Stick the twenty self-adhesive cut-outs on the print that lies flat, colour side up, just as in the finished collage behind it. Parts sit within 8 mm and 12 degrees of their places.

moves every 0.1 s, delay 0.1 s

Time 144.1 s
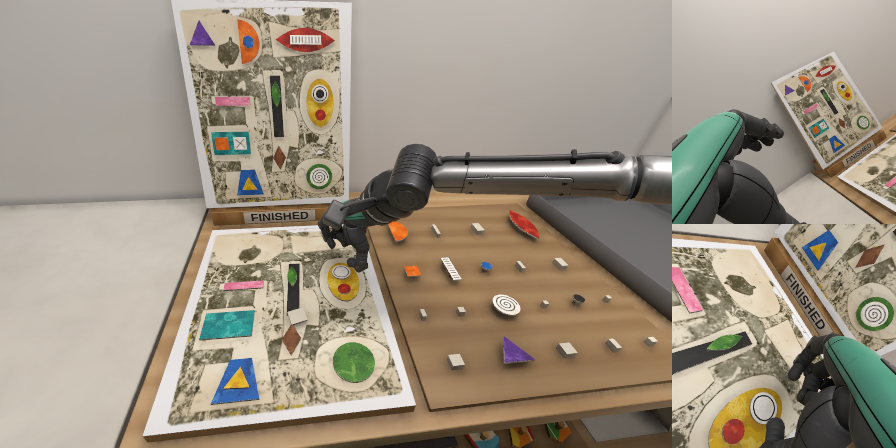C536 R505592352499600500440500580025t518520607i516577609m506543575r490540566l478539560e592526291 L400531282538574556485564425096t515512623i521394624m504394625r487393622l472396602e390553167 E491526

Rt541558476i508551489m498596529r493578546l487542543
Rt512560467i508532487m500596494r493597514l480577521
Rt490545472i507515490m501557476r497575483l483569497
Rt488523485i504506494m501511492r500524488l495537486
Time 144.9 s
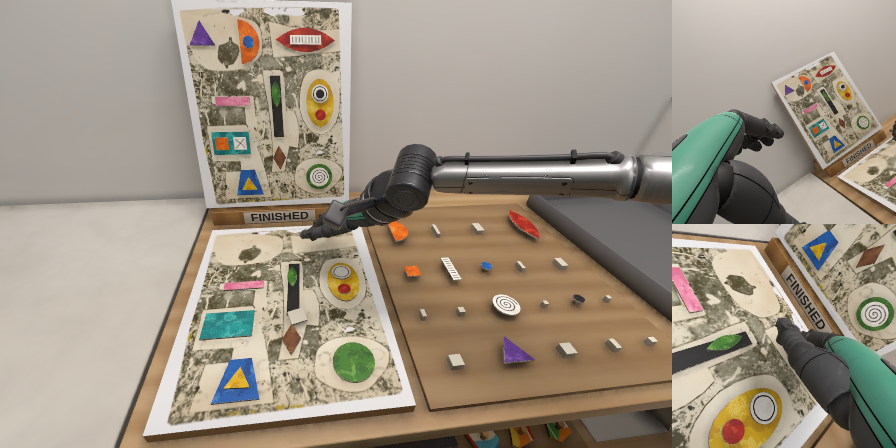C536 R505592352499600500440500580009t557593583i519617618m504618624r484624613l460615593e592526291 L400531282538574556485564425096t515512623i521394624m504394625r487393622l472396602e390553167 E491526

Rt467458495i500445500m502446454r506432450l516431468
Rt476471493i502472496m502484470r503475455l506461457
Rt488487494i501491498r501497481l505491475
Rt496496498i500496499m500499494r500500494l503500494
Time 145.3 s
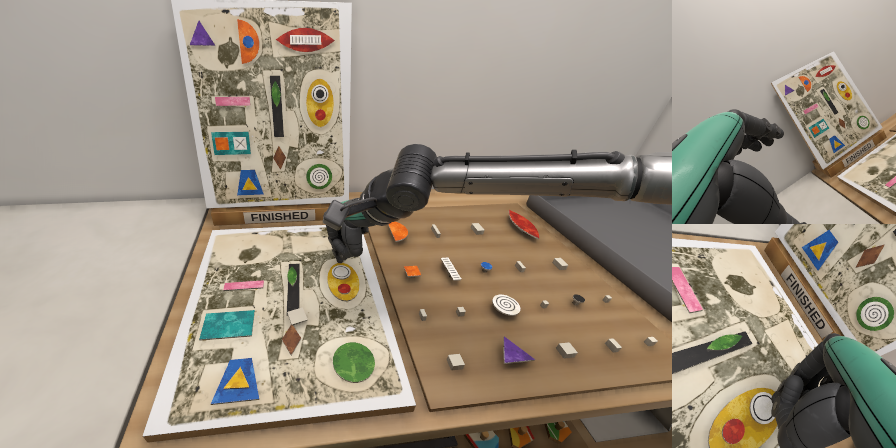C536 R505592352499600500440500580000t524548582i517551625m506544580r490540569l476538565e592526291 L400531282538574556485564425096t515512623i521394624m504394625r487393622l472396602e390553167 E491526

R499500499t499498499i500498500m500500495r500500498l501500497
R496500493501502500500t498498499i500498499m500500496
R491500485500504500500
R486499476500506500500
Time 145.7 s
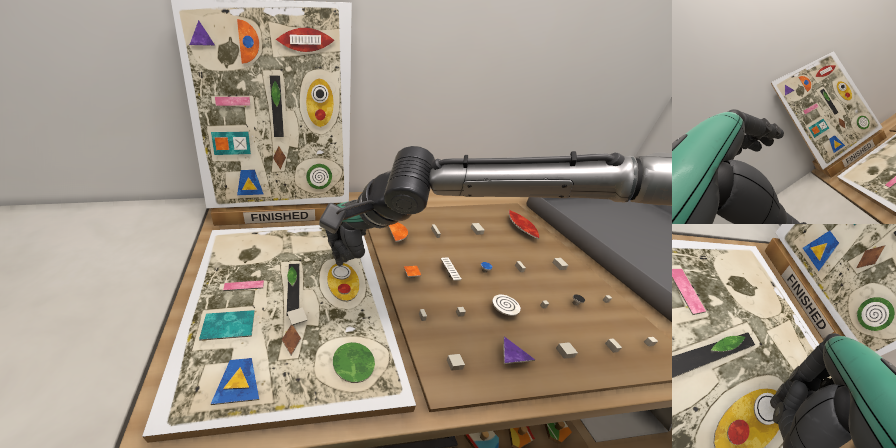C536 R504593350499600500441499581000t522545580i517547624m506544575r490540566l478539560e592526291 L400531282538574556485564425096t515512623i521394624m504394625r487393622l472396602e390553167 E491526

R482499469500507500500t499500500
R479500463500508500500e490492504
R477501461500508500500
R479503463500508500500i500502501
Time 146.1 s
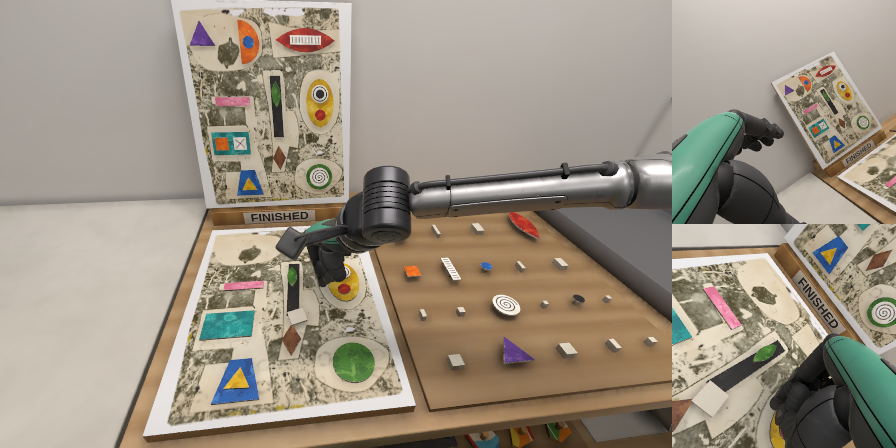C536 R496593337499600500450499587000t521544580i518546624m506544574r490540566l478538560e589524293 L400531282538574556485564425096t515512623i521394624m504394625r487393622l472396602e390553167 E491526

R482507469499507500500
R488510480499505500500
R494512489500503500500
R498509495500502500500
